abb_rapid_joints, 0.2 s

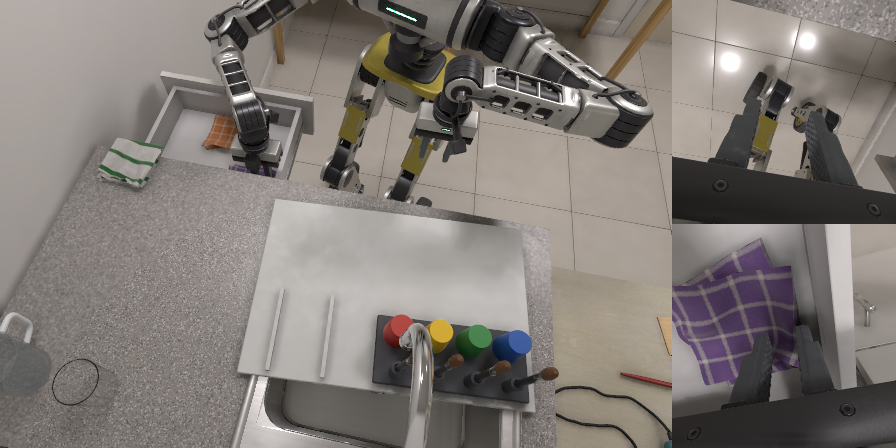R joints 61 36 -67 94 -113 92 -148, 474 -157 79, 4 5 -100, -34 94 3, 21. L joints 106 60 -87 129 107 -98 -90, 324 208 267, 0 0 -100, 33 -94 0, 39. Torso joints 368. Base. Camera 920 299 1011, -41 -22 -89, -52 85 3
T_ROB_R: MoveAbsJ [60.7,35.8,-66.9,93.6,-113.2,92.4,-148.1], vmax, fine, tool0;
T_ROB_R: g_MoveTo 21.3;
T_ROB_L: MoveAbsJ [106.3,59.8,-87.1,128.6,107.2,-98.0,-90.2], vmax, fine, tool0;
T_ROB_L: g_MoveTo 39.1;
Set_torso [368.1];
Set_base [0.0,0.0,0.0];

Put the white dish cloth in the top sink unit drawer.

T_ROB_R: MoveAbsJ [62.6,37.1,-65.3,95.2,-110.7,95.0,-146.5], vmax, fine, tool0;
T_ROB_R: g_MoveTo 28.3;
T_ROB_L: MoveAbsJ [106.3,59.7,-87.1,128.6,107.2,-98.0,-90.2], vmax, fine, tool0;
Set_base [-0.1,0.0,0.0];
